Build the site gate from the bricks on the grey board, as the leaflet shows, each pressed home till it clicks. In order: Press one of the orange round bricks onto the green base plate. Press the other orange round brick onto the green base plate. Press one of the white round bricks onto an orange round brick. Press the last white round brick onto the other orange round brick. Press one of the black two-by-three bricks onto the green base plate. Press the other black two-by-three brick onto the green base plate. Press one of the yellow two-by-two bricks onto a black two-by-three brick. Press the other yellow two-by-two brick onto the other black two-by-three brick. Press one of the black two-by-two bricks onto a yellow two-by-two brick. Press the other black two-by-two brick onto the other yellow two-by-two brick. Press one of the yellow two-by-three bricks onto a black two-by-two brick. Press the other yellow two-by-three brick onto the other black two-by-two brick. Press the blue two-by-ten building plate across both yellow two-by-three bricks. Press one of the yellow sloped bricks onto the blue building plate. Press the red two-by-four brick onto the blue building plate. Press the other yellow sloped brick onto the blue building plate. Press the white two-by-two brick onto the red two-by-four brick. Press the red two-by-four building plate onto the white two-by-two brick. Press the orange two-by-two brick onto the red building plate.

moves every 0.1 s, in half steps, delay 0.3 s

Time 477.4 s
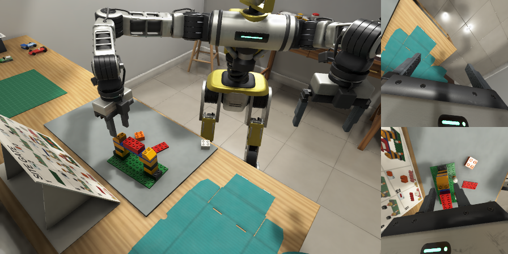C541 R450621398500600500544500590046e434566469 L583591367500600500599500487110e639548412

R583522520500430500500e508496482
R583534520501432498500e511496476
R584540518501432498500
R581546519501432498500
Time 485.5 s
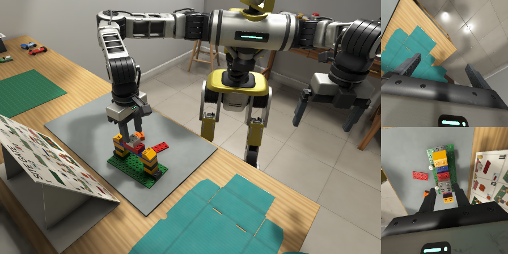C541 R461618390500600500453500412044e438564459 L583591367500600500599500487110e639548412

R541524551502430501500
R540546548501430498500
R536572547501432498500
R530594540500434500500
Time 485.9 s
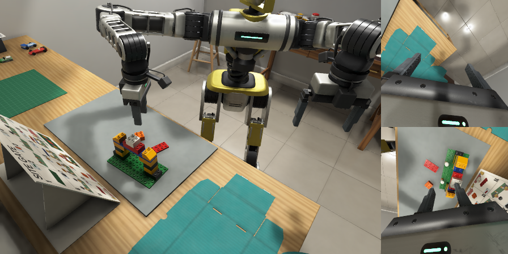C541 R469613399499600500500500400048e436564463 L583591367500600500599500487110e639548412

R523608528500444500500e497526503
R516610518501456498500
R508588510501472498500
R502560505500484500500
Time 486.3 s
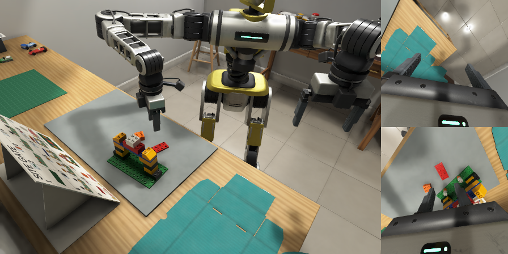C541 R475632408500600500546500411048e434570466 L583591367500600500599500487110e639548412

R500528500
R500508500500498500500
hold
hold
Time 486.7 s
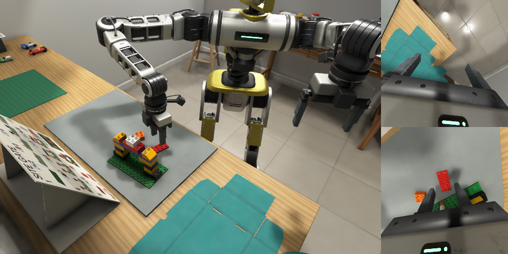C541 R477646409500600500559500419048e434574465 L583591367500600500599500487110e639548412

hold
R500528500
R500556500
R500556500
R500536500
R501518503
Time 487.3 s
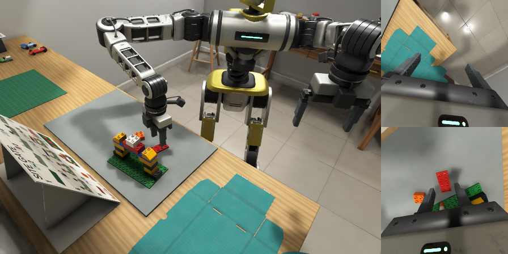C541 R477652409500600500559500419048e435576464 L583591367500600500599500487110e639548412

hold
hold
hold
R498500499500500500460
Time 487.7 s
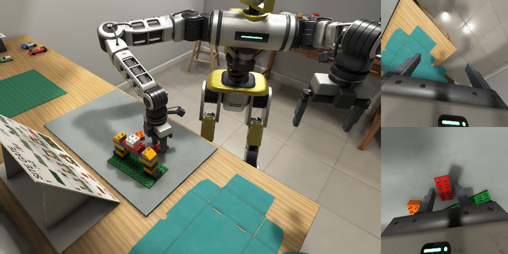C541 R477657409500600500559500419048e435578463 L583591367500600500599500487110e639548412

R498500499500500500460
R500500500500500500460
R500500500500500500490
R500500500500500500490
R500500500500500500490
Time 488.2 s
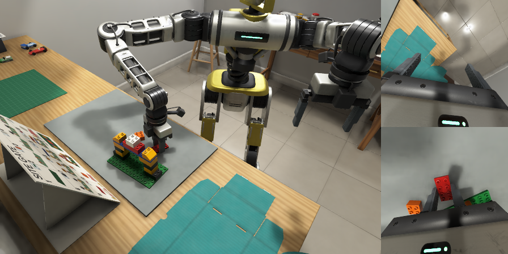C541 R477657409500600500559500419031e435577463 L583591367500600500599500487110e639548412

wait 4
R500472500500504500500
R499442497500510500500
R496412494500520500500e496470514
R493394490500532500500e498466510
R486390483502546501500e499464506
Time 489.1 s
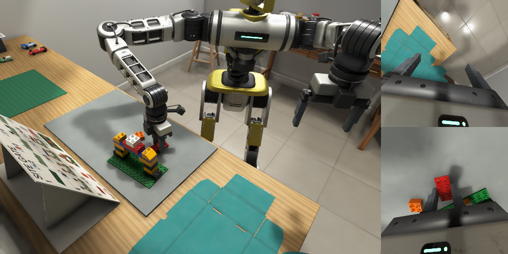C541 R476651409500600500556500417031e435576464 L583591367500600500599500487110e639548412

R478398475502556501500
R471418463500562500500
R467442457500566500500
R463464455500568500500
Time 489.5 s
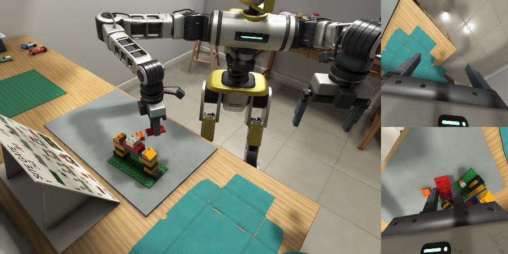C541 R473626404500600500521500402031e434568466 L583591367500600500599500487110e639549412

R462476452500568500500
R462488452500566500500
R465498456499562502500
R475514469499546502500e509494484
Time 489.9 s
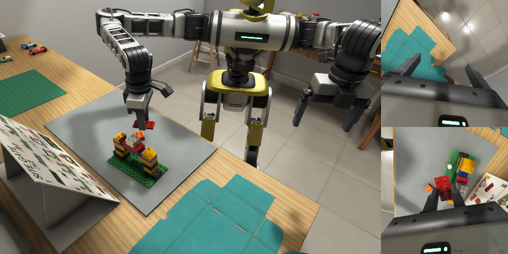C541 R466619396501600500477500403031e436566462 L583591367500600500599500487110e639548412

R486524483499528502500e505502489
R494518493e501502498
Re499500502
R500502500500500500500
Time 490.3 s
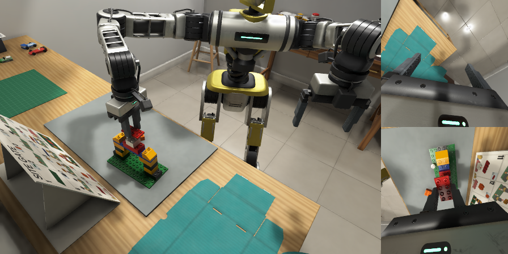C541 R460621389500600500445500417031e438565458 L583591367500600500599500487110e639548412

hold
hold
R502506501
R502512501
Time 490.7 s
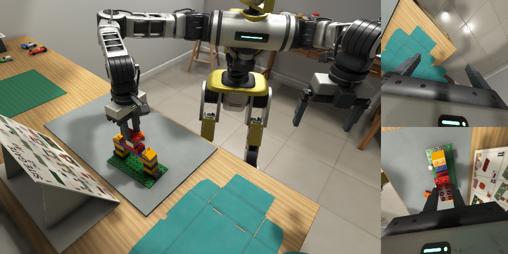C541 R460622389500600500444500417031e438565458 L583591367500600500599500487110e639548412

R500514500
R499514502
R500516500
R499522502
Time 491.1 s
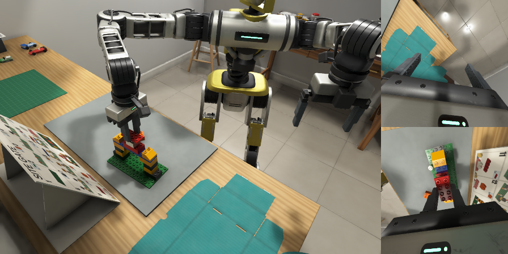C541 R460624389500600500444500417031e438566457 L583591367500600500599500487110e639548412

R499526502
R499526502
hold
R499528502
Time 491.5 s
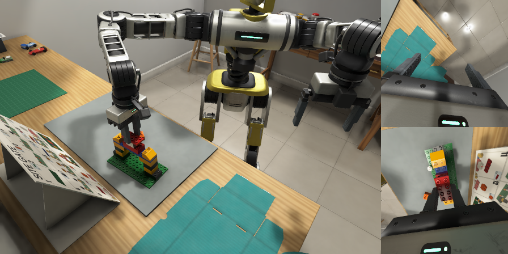C541 R460625389500600499444499417031e438567458 L583591368500600500599500487110e639548412

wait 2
R499514502
R499504502
R499502502
hold
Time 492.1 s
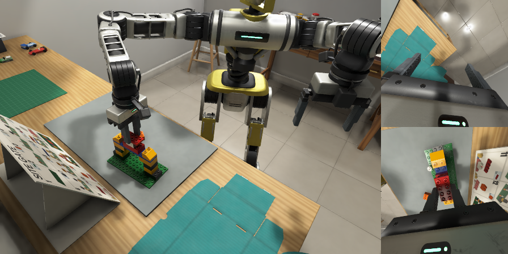C541 R460625389500600499444499417031e438567458 L583591368500600500599500487110e639548412

hold
hold
R500502500501500498513
hold
hold
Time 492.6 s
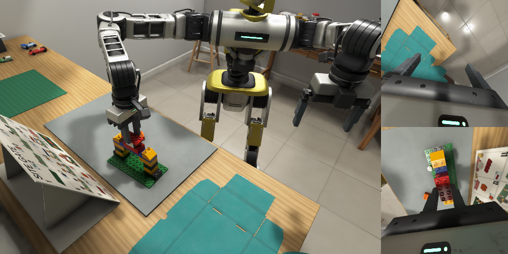C541 R460625389500600500444500417031e438567458 L583591367500600500599500487110e639548412

hold
hold
hold
R501470503500496500500
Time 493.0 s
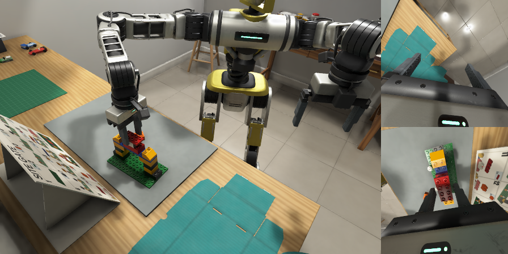C541 R460626389501600500444500417044e438567458 L583591367500600500599500487110e639548412

R500442511500486500500
R497432536500468500500
R493446565500448500504
R490492585500436500500
R489540594500430500500
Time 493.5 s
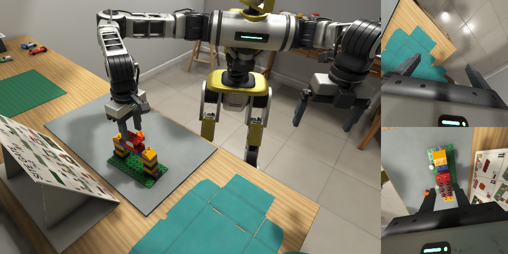C541 R460618391501600500450500413044e437565461 L583591367500600500599500487110e639548412

R490574592502432501500
R492590582502436501500
R496604564500446500500
R497608545500458500500
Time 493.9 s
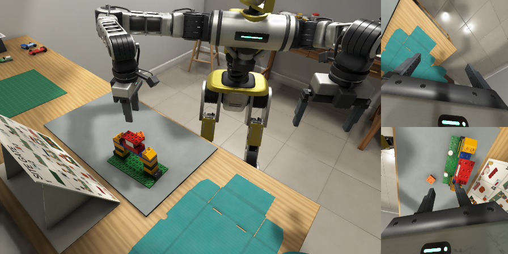C541 R458619409500600499496499400048e431570478 L583591367500600500599500487110e639548412

R497588525501472498500
R498560510501484498500
R499530502
hold
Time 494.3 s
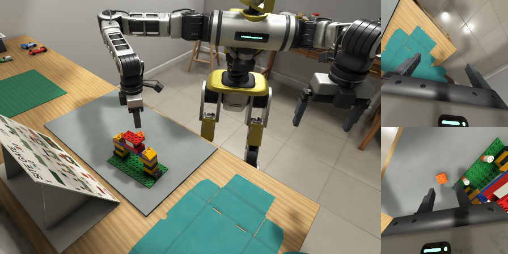C541 R457643422500600500534500406048e430575488 L583591367500600500599500487110e639548412

hold
hold
hold
R500522500
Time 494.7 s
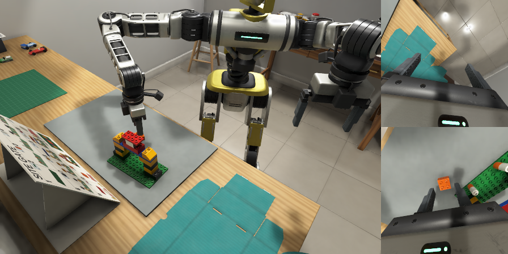C541 R457646422501600500536500407048e430576487 L583591367500600500599500487110e639548412

R500544500
R500548500e500500485
R500536500
R500518500
hold
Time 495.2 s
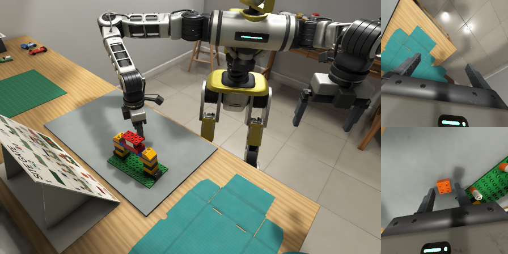C541 R457654422501600500536500407048e430576485 L583591367500600500599500487110e639548412

hold
hold
R500500500500500500460
R500500500500500500460
R500500500500500500460
